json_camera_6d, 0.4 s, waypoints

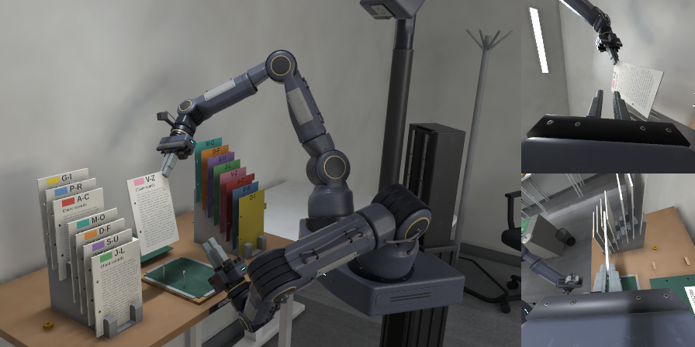R -278 -2 1486, -28 83 -48, -81 6 58, 3. L -139 194 1392, -56 -81 19, -61 55 57, 18. Base. Camera 746, 4 -96 -27
{"right": {"position": [-0.278, -0.002, 1.486], "rotation": [-0.515, -0.552, -0.656, -0.810, 0.062, 0.583], "gripper": 0.003}, "left": {"position": [-0.139, 0.194, 1.392], "rotation": [0.564, -0.203, 0.800, -0.609, 0.552, 0.569], "gripper": 0.018}, "base": [0.000, 0.000, 0.000]}

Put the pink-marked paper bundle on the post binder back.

{"right": {"position": [-0.253, -0.009, 1.491], "rotation": [-0.680, -0.507, -0.529, -0.723, 0.349, 0.596], "gripper": 0.000}, "left": {"position": [-0.139, 0.194, 1.392], "rotation": [0.564, -0.203, 0.800, -0.610, 0.551, 0.570], "gripper": 0.018}, "base": [0.000, 0.000, 0.000]}
